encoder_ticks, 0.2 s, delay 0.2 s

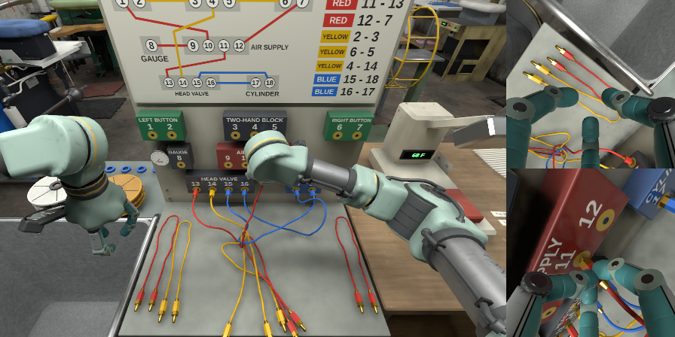R joints 70 16 -72 101 67 -115 -69, 626 -27 1092, 71 0 -71, -71 0 -71, 0, tips 0 0 140, 10 5 146, -11 4 146. L joints 89 57 -84 127 131 -125 4, 403 289 1099, 5 13 -99, 34 93 14, 27, tips 0 21 147, 19 -11 146, -19 -11 147. Torso joints 486. Base. Head 0 40. Camera 110 2 1531, 76 0 -65, 0 -100 0
2841,2229,1234,3201,2806,737,1257,0,0,0,140,10,5,146,-11,4,146,3061,2696,1094,3493,3543,622,2090,27,0,21,147,19,-11,146,-19,-11,147,486,0,0,2048,2049,2506

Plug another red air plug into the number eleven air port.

2803,2249,1183,3248,2581,803,1272,27,0,14,130,-22,-13,118,22,-12,118,3060,2695,1095,3489,3542,622,2087,27,0,21,147,19,-12,147,-19,-11,147,486,0,0,2048,2049,2506
